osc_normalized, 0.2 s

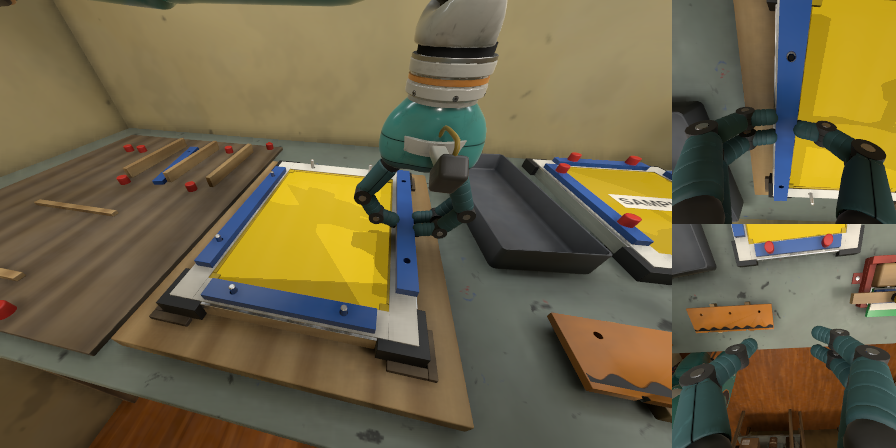R 334 -428 203, 0 0 -100, 1 -100 0, 60, tips 0 -39 145, 12 38 146, -12 38 146. L 414 -27 57, 2 0 -100, 0 100 0, 14, tips 0 18 129, 12 -13 130, -12 -13 130. Base. Head 12 41. Camera 191 17 247, 74 15 -66, 20 -98 0

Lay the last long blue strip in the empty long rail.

[0.000, 0.000, 0.000, 0.000, 0.000, 0.000, 0.05, 0.000, 0.000, 0.000, 0.000, 0.000, 0.000, 0.000, 0.000, 0.000, 0.001, -0.001, -0.028, -0.003, 0.013, 0.000, 1.00, 0.000, 0.000, 0.000, 0.000, 0.000, 0.000, 0.000, 0.000, 0.000, 0.000, 0.000, 0.000, 0.000, 0.000]
